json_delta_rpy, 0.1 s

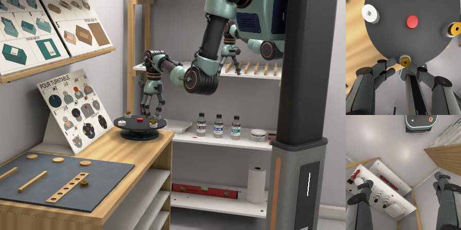R 592 -262 227, 0 0 -100, 0 100 0, 126, tips 0 -75 146, 12 74 147, -12 74 147. L 424 288 119, 2 0 -100, 21 -98 0, 31, tips 0 24 145, 12 -23 146, -12 -25 146. Base. Camera -1156 1301 595, 79 -56 -25, -57 -82 3

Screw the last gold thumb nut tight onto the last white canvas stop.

{"left": {"position": {"x": -8.6, "y": 18.4, "z": -0.2}, "rotation": {"roll": 0.1, "pitch": 0.0, "yaw": 0.9}, "grip": 0.27}}
